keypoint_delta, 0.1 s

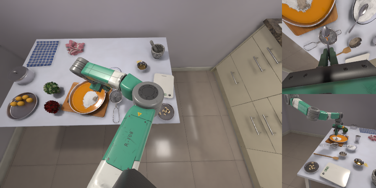R -223 583 264, 22 97 -3, 28 -3 96, 8. Camera 768, 0 93 36, 100 0 0

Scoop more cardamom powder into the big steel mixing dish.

R549507493464505512470506500
